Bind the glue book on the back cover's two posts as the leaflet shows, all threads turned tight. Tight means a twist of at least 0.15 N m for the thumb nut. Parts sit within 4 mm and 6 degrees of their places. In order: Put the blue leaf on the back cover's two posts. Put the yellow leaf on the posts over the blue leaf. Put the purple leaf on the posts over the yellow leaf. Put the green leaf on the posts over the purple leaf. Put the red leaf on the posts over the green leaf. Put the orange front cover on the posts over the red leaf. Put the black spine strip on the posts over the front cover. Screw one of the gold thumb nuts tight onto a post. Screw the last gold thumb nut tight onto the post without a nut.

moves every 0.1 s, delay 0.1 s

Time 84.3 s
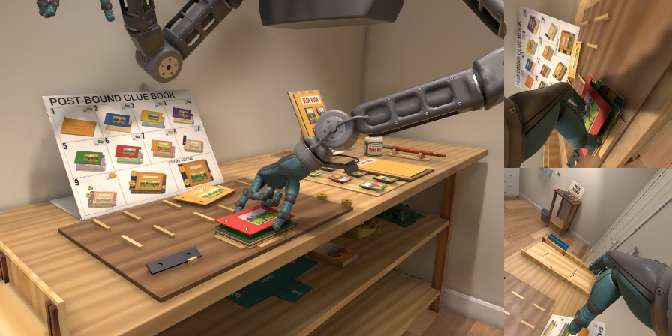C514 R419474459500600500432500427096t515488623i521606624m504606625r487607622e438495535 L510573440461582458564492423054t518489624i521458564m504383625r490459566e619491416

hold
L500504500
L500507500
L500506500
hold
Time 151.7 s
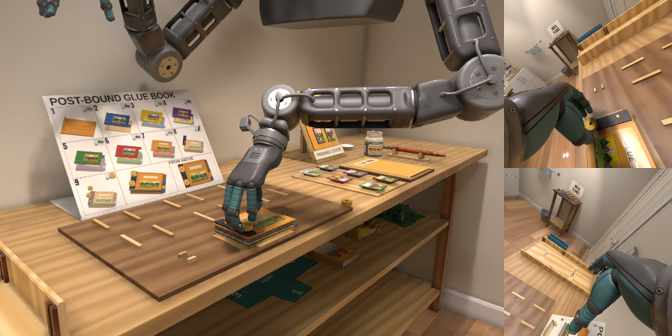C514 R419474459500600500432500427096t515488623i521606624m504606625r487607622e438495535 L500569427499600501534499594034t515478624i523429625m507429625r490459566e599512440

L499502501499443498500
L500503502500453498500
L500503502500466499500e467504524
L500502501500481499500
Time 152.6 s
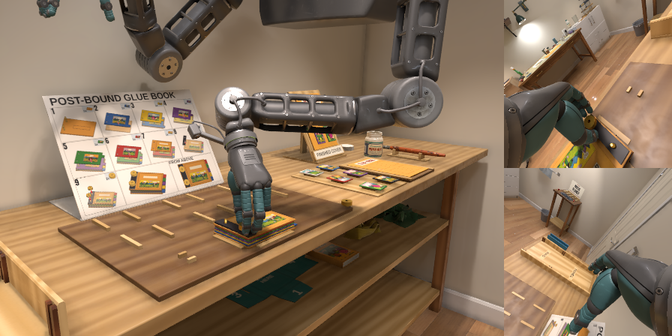C514 R419474459500600500432500427096t515488623i521606624m504606625r487607622e439495535 L500570427500600500463500593034t515478624i523429625m507429625r490459566e581517456

L500500501
Li500504500m500504500
Lt500497500i500504500m500504500
L500500500500504500500t500497500i500504500m500504500
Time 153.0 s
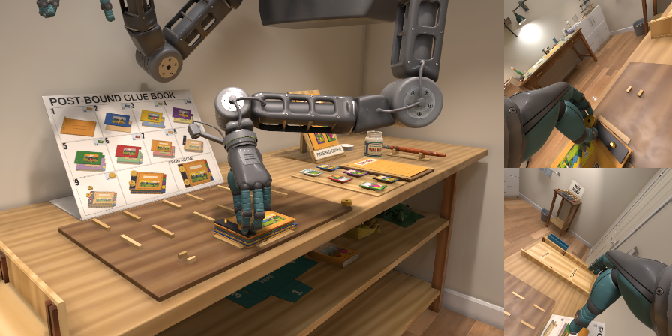C514 R419474459500600500432500427096t515488623i521606624m504606625r487607622e439495535 L500570427500600500463500593026t515474624i523433625m506433625r490459566e581517456

L500500500500512500500t500497500i500504500m500504500
L500500500500525500500t500497500i500499500m500499500
L500500501500540500500t500499500i500501500m500501500
L499500500500551501500t500494499i499504499m500503499r500500499e543488457
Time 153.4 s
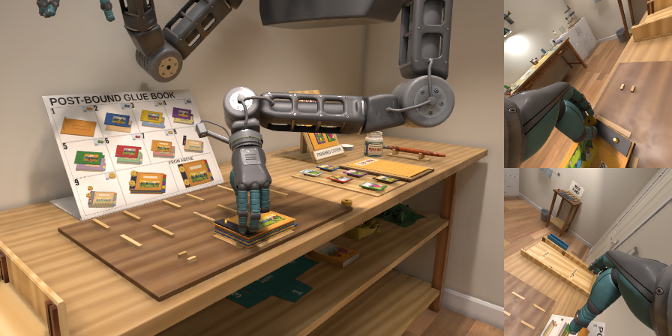C514 R419474459500600500432500427096t515488623i521606624m504606625r487607622e439495535 L500570427500600500493500600022t516471624i524434625m506434625r490459566e589516450

L500500500500557501500t500492498i499506499m500505499r500500497
L500500500500559500500m500505498
L500500500500560500500t500491497m500505498r500500497e533466443
L500500500501560501500t500490497i500504499r500500497
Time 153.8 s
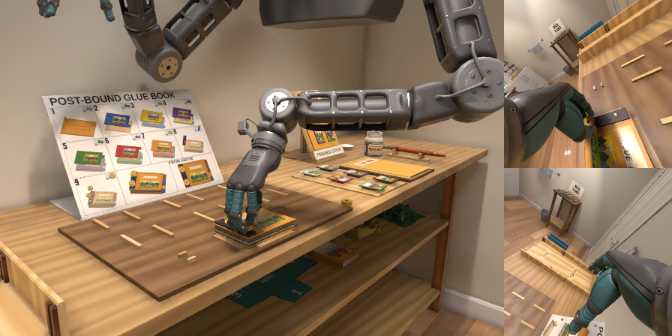C514 R419474459500600500432500427096t515488623i521606624m504606625r487607622e438495535 L501570428501600500559500581018t516469624i523437625m506436625r490459563e602510436

L500500499501560501500t500489497m500506498
L500500500501557500500t500488497i500506498m500507498r500500497
L500500499501551500500e488459451
L499500499501545500500r500499497
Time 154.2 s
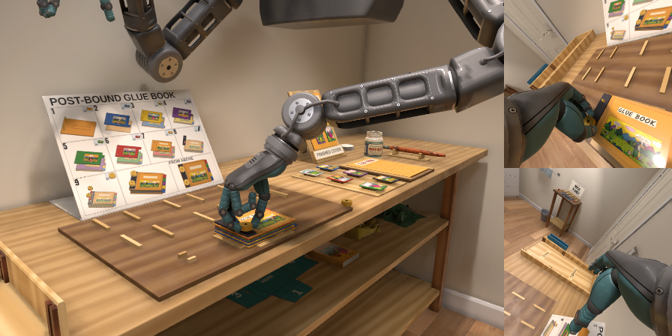C514 R419474459500600500432500427096t515488623i521606624m504606625r487607622e438495535 L502570428501600500600499506017t516469624i524438625m506436625r490459559e607490409

L499500499501541500500
L499500499500537500500
L500500499500535500500t500487496r500499498
L500501499500534500500
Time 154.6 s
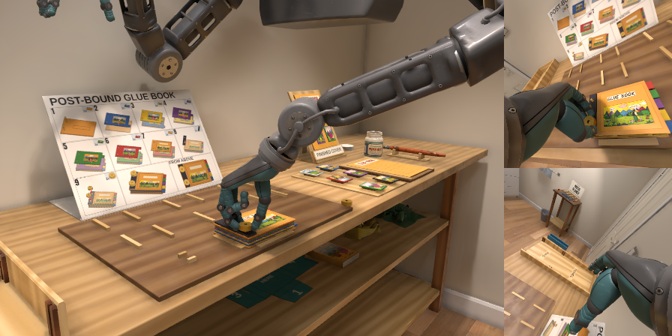C514 R419474459500600500432500427096t515488623i521606624m504606625r487607622e439495535 L502570427501600500592499461017t516469624i524439625m506437625r490458557e599480399

L499501498501536499500
L499500499501538499500
L499500499501540500500
L499500500500546500500
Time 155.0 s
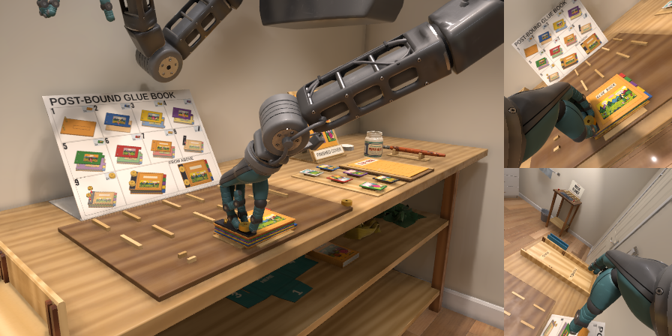C514 R419474459500600500432500427096t515488623i521606624m504606625r487607622e439495535 L502571426501600500557500418017t517469624i524438625m506436625r490457556e587476394

L498500500500553500500
L498500500500559500500e447503507
L498500500500561499500
L498500501500561499500
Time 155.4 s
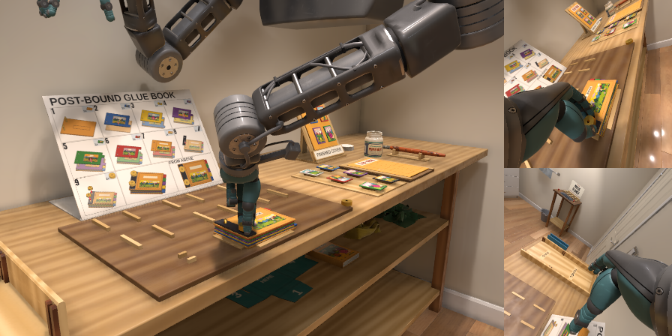C514 R419474459500600500432500427096t515488623i521606624m504606625r487607622e438495535 L502571426500600500485500401017t517469624i524438625m506436625r490457556e569478396

L498500501499561499500e447497516
L498500502499561499500
L498500502499561499500
L499500502499560499500e465492515
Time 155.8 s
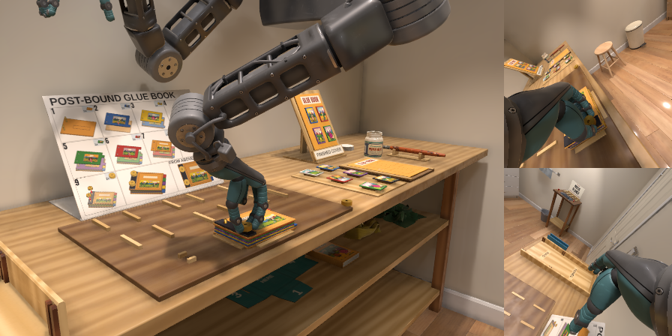C514 R419474459500600500432500427096t515488623i521606624m504606625r487607622e438495535 L501571425500600500417500444017t517469624i524438625m506436625r490457556e551476402

L499500502499558500500
L499500503499548499500
L499500502499535499500
L499500502499520499500
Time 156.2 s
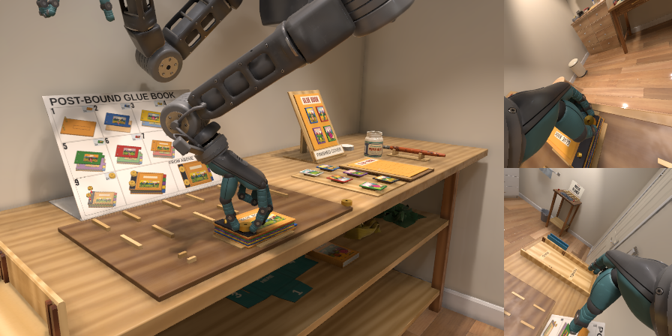C514 R419474459500600500432500427096t515488623i521606624m504606625r487607622e439495535 L501571426500600501400500507017t517469624i524438625m506436625r490457556e542473405

L500500502
L500500502500502500500t498489497i499505499r500499500
Lt497490497i499504499m500506498
Lt497489497i499505499
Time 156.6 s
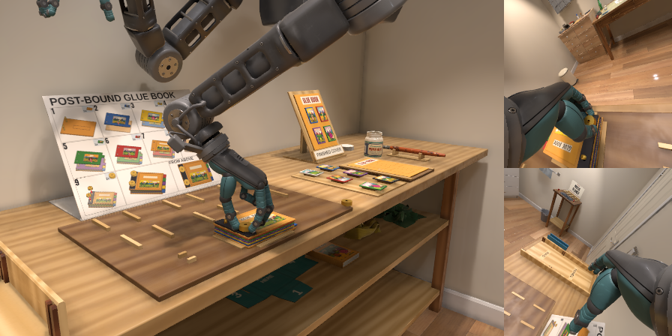C514 R419474459500600500432500427096t515488623i521606624m504606625r487607622e439495535 L501571426500600501401500514017t517469624i524438625m506436625r490457555e542473405

Lt499493498i499503499m500504498
Lt500499500i500501500m500501500
L500500501500496500500t500502500i500498500m500498500
L500499501500488500500t500504500i500496500m500496500e503499498
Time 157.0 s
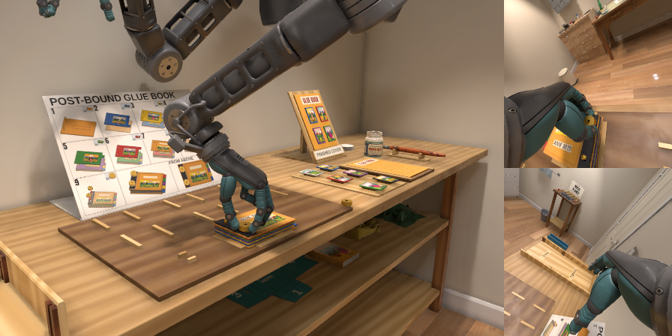C514 R419474459500600500432500427096t515488623i521606624m504606625r487607622e439495535 L501571426500600501401500513020t517470624i524437625m507435626r490457556e542473405

L500498500500475500500t500507500i500492500m500493500r500501502
L500496500500460500500t499507500r500502505
L500497499500449500500t499504500m500497500r500503506e522508491
L501499499500443500500r500502507
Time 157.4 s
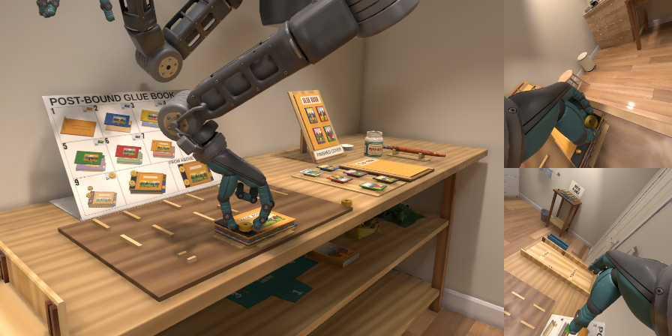C514 R419474459500600500432500427096t515488623i521606624m504606625r487607622e439495535 L501570426500600500404500473033t516477624i524430625m507429626r490458559e545474404

L500500499500441500500i499500500r500501505e535506486
L501500499501440500500t499500500r500500504
L501499499501440500500
L502500499500441500500e551502485
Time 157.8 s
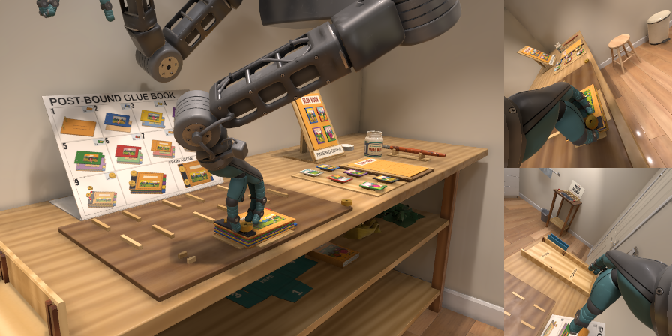C514 R419474459500600500432500427096t515488623i521606624m504606625r487607622e439495535 L501570426501600500454500411034t515478624i524429625m507429625r490460565e558477399

L501500500500441500500
L500500501500441501500
L501500501500443501500e549495493
L501500502500450501500
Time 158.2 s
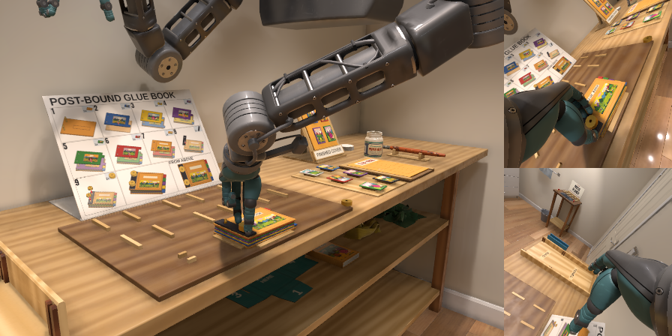C514 R419474459500600500432500427096t515488623i521606624m504606625r487607622e438495535 L502570426502600500542499409034t515478624i523429625m507429625r490460566e583477394

L500500501500457501500
L500500502500461500500e528501503
L500500502500464500500e528509509
L500500502500465501500
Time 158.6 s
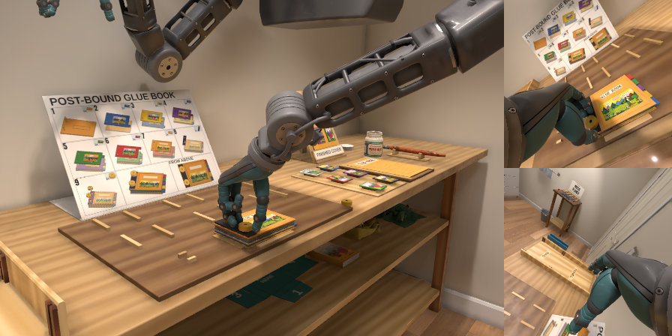C514 R419474459500600500432500427096t515488623i521606624m504606625r487607622e439495535 L502569426501600500584499445034t515478624i523429625m507429625r490460566e595477395

L500500501500465501500
L500499501500463500500
L499500501500461500500
L499500501500458500500
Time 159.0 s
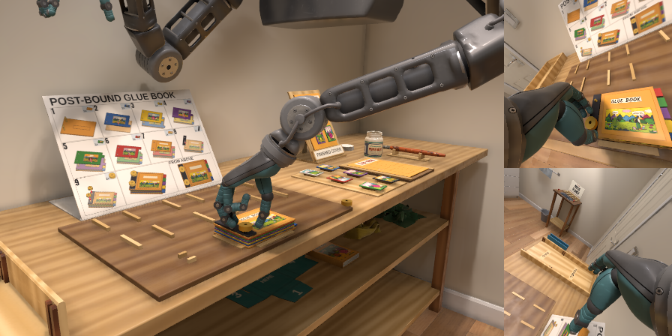C514 R419474459500600500432500427096t515488623i521606624m504606625r487607622e439495535 L502569427501600501599499485034t515478624i523429625m507429625r490460566e602482401

L499500500500452501500
L499500499499445500500
L499500500499440500500
L499499500499439500500e482542558
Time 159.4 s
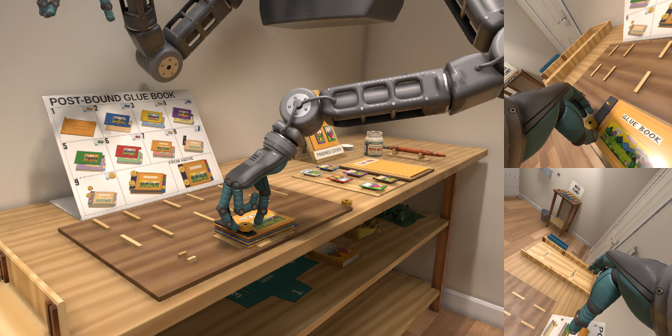C514 R419474459500600500432500427096t515488623i521606624m504606625r487607622e439495535 L501569427501600501587499549034t515478624i523429625m507429625r490460566e608497417

L499500500499439500500
L499501500500439499500e461532555
L499503501500440499500
L500503501500443498500
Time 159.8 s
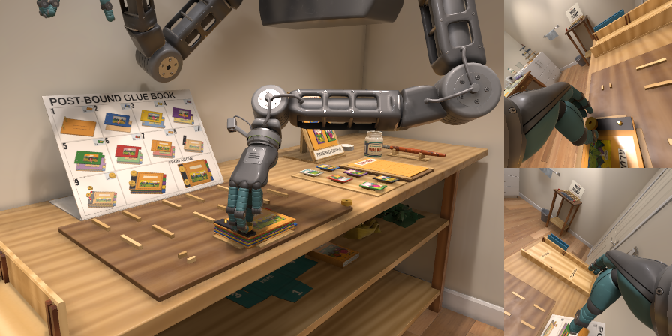C514 R419474459500600500432500427096t515488623i521606624m504606625r487607622e438495535 L500569427499600501512500599034t515478624i523429625m507429625r490460566e594514445

L500503502500454498500
L500503502500468499500e469504523
L500502501500483499500
L500500500500493499500
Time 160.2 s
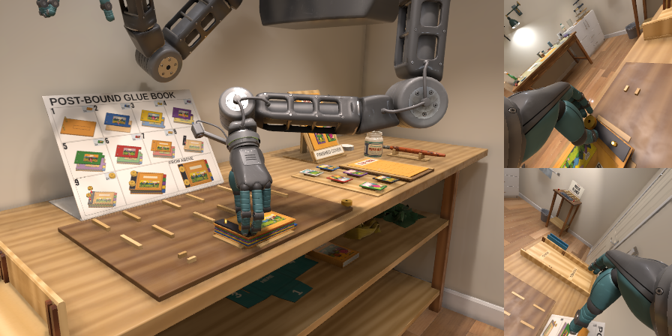C514 R419474459500600500432500427096t515488623i521606624m504606625r487607622e439495535 L500570426499600500464500593034t515478624i523429625m507429625r490460566e582517455

hold
L499500501
hold
hold
Lt500496500i500505500m500505500
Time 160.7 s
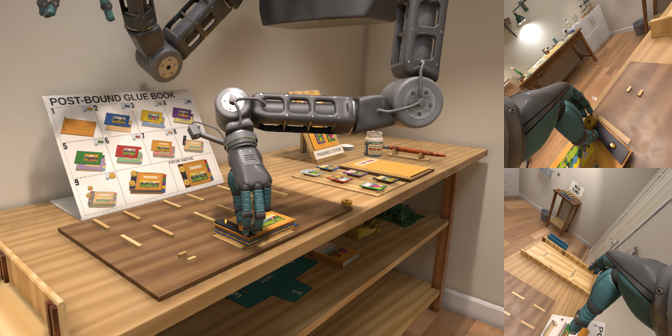C514 R419474459500600500432500427096t515488623i521606624m504606625r487607622e439495535 L500570427500600500463500593034t515478624i523429625m507429625r490460566e581517456

L500500501
Lt500496500i500505500m500506500
L500500501500502500500t500497500i500505500m500505500
L500500500500510500500t500497500
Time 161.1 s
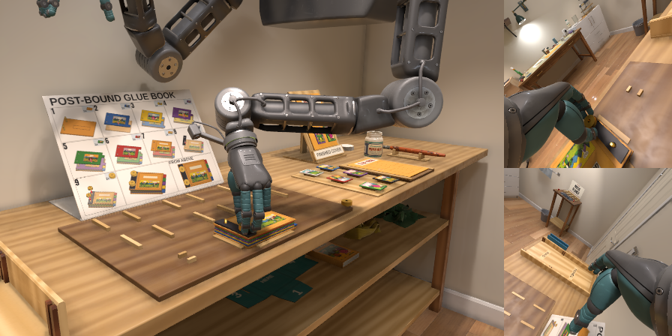C514 R419474459500600500432500427096t515488623i521606624m504606625r487607622e439495535 L500570427500600500463500593024t515473624i524434626m507435626r490460566e581517456

L500500501500521500500t500497501i500500499m500501500
L500500501500537501500t500496500i500499499e533494471
L499500501500551501500t500497499i500504499m500504499
L499500500500559501500t501493498i499508499m500507498r500500497
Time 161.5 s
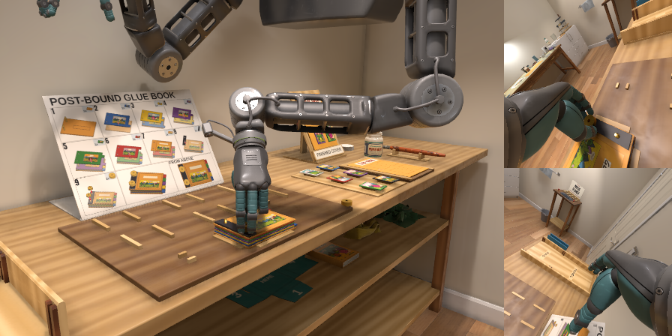C514 R419474459500600500432500427096t515488623i521606624m504606625r487607622e439495535 L500570427500600500509500600020t515470624i524434625m506435626r490460566e593515446

L499500500500561500500t501493498e542473444
L499499501500562500500t501492498r500500497
L499500501501562501500r500500497
L500500501501561501500t501491497e513457443
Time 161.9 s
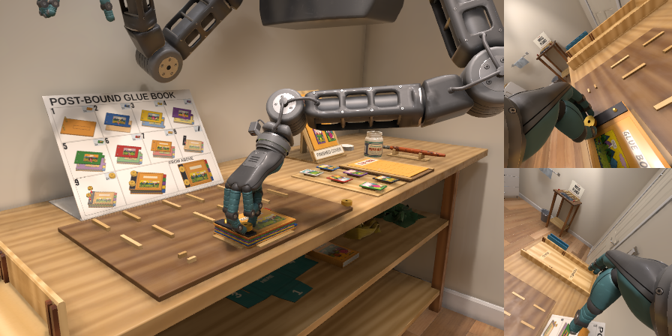C514 R419474459500600500432500427096t515488623i521606624m504606625r487607622e438495535 L501570427501600500581499559019t515470624i524437625m506437626r490460562e607502424

L500500501501559501500m500504498r500500497
L500500501501552500500
L500500501501544500500m500505498r500499497
L500500501501539500500t501489497i499506498
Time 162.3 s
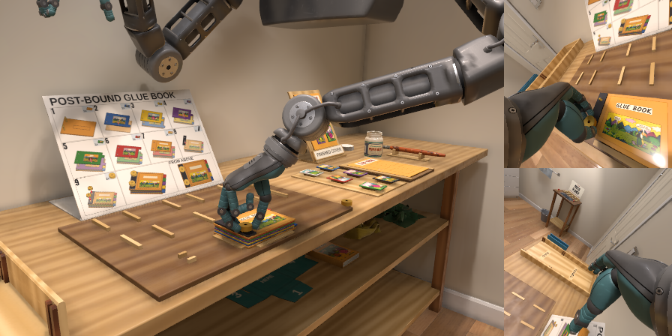C514 R419474459500600500432500427096t515488623i521606624m504606625r487607622e439495535 L501570427501600500600499498018t515470624i524437625m506437625r490460559e606490408

L500500501501536500500r500499498
L500500500501535499500t501488497r500499498
L501500500500534499500t500488497
L501500500500534500500r500499499
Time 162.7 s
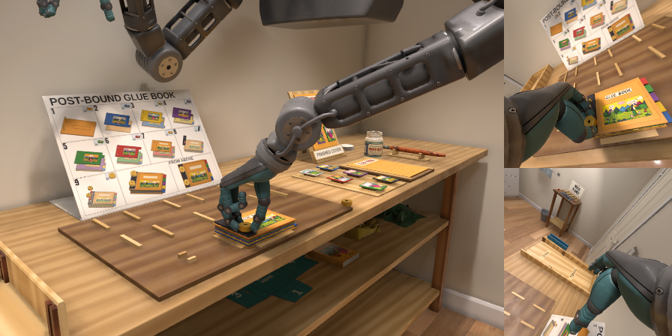C514 R419474459500600500432500427096t515488623i521606624m504606625r487607622e439495535 L502571426501600500587499451018t516470624i524437625m506438625r490458557e596478396

L501500500501538500500i499507498m500505498
L500500500501543500500
L500500500501547500500
L500500500500553500500
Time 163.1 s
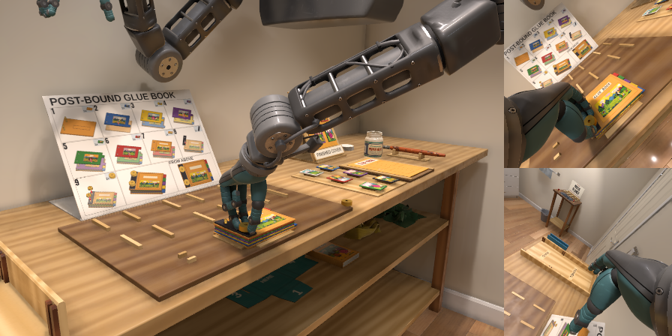C514 R419474459500600500432500427096t515488623i521606624m504606625r487607622e439495535 L502571426500600500550500414018t516470624i524437625m506437625r490457556e587476394

L499500500500558500500e448503507
L499500501500561500500
L499500500500557500500
L499500501499544500500
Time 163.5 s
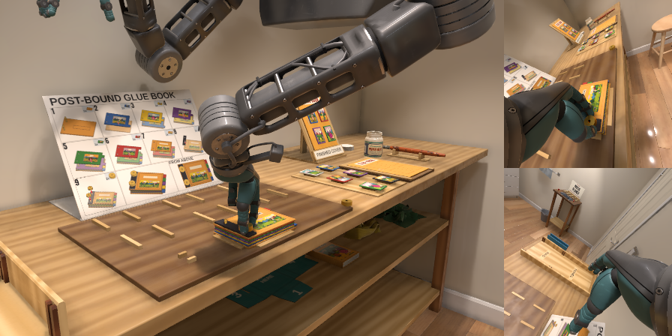C514 R419474459500600500432500427096t515488623i521606624m504606625r487607622e438495535 L501571426500600501474501403018t516470624i524437625m506437625r490457556e568478397

L500500500499530500500e474496507
L500500500499515500500
hold
hold
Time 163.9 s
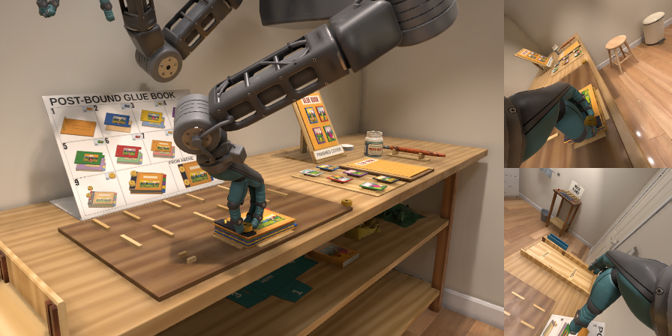C514 R419474459500600500432500427096t515488623i521606624m504606625r487607622e438495535 L501571426500600500441500419018t516470624i524437625m506437625r490457556e557477400

L500500500500500500500t499492498i499505499m500503499
L500500500500499500500t500498500i500501500m500501500
L500499499500490500500t500502500i500498500m500498500
L500498499500479500500t500503500i500496500m500496500
L501497499500463500500t500506500i500493500m500492500r500500501
